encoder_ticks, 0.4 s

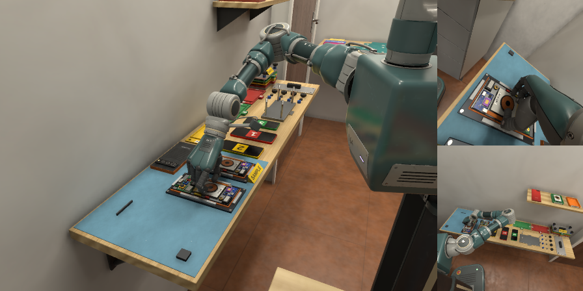R joints 100 60 -121 124 83 -32 -5, 420 -95 823, 1 -1 -100, 39 92 0, 19, tips 17 23 106, 17 70 108, 6 44 74, -10 40 66, -21 39 60. Torso joints 616. Base. Camera 329 586 1325, 9 -87 -48, -100 -10 0
3187,2734,669,3461,2997,1685,1993,19,17,23,106,17,70,108,6,44,74,-10,40,66,-21,39,60,616,0,0,2048

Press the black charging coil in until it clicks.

3184,2738,668,3457,3001,1687,1982,7,17,31,105,18,60,106,6,44,74,-10,40,66,-21,39,60,616,0,0,2048
